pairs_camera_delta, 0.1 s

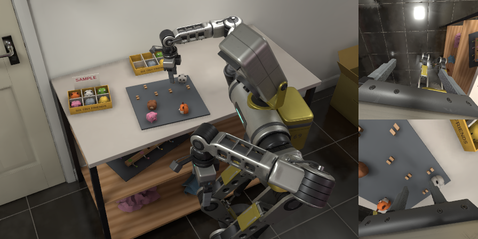R -28 -202 1863, 11 70 70, 18 -71 68, 52. L 65 197 1184, -1 72 69, -21 -68 70, 110. Base. Camera 2028, 1 -72 -69

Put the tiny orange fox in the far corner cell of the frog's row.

R: position x=+16 y=+42 z=-39 rotation rx=-1.3 ry=-1.4 rz=-5.1 | L: position x=+0 y=+0 z=+0 | base forward=+0 left=+0 turn_left=+0.0
